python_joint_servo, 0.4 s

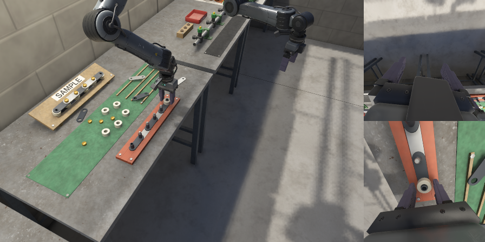R joints 22 59 -94 111 -29 -47 9, 150 -267 891, 0 0 -100, -97 -26 0, 45. L joints 17 -2 -7 84 0 -101 7, 526 186 1041, 0 0 -100, 0 -100 0, 94. Torso joints 685. Base. Camera 831 -975 1726, -45 54 -71, 76 65 2
right.servo_j([0.390, 1.037, -1.632, 1.942, -0.512, -0.829, 0.160])
right.gripper.move(0.045)
left.servo_j([0.294, -0.036, -0.120, 1.463, 0.001, -1.759, 0.124])
left.gripper.move(0.094)
torso.move(0.685)
base.move(0.000, 0.000, 0.000)

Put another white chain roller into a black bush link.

right.servo_j([0.362, 1.204, -1.653, 2.048, -0.413, -0.794, 0.067])
